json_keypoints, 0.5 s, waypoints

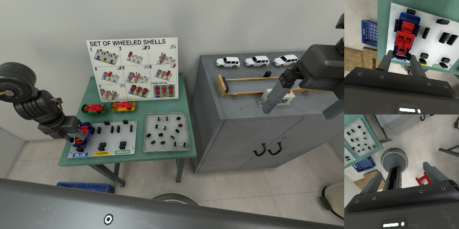R 332 -222 383, 0 0 -100, 0 -100 0, 110. L 345 430 77, 0 0 -100, 19 -98 0, 48. Camera 122 9 618, 58 7 -81, 12 -99 0
{"right": {"points": [332.1, -221.6, 503.3, 332.1, -156.6, 383.3, 332.0, -286.6, 383.3]}, "left": {"points": [345.3, 429.8, 197.4, 351.2, 396.6, 77.4, 338.6, 463.1, 77.5]}}

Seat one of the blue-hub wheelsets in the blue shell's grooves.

{"right": {"points": [332.1, -221.4, 503.3, 332.1, -156.4, 383.3, 332.0, -286.4, 383.3]}, "left": {"points": [345.3, 430.0, 179.5, 350.9, 398.2, 59.4, 338.9, 461.9, 59.5]}}
